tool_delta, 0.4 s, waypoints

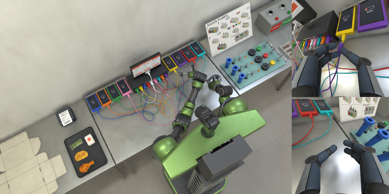R 353 1737 974, 13 52 84, 96 -28 2, 16, tips 0 -17 145, 12 16 146, -12 16 147. L 118 1753 1034, -73 53 44, 69 54 48, 5, tips 0 8 145, 12 -18 146, -12 -10 144. Base. Camera 2608, -9 90 43, 100 10 0

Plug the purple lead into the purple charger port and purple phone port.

R499501500500500500499t500500500i500501500m500499499 L500501499500500500495t500486493i500500500m500532478 B507427499
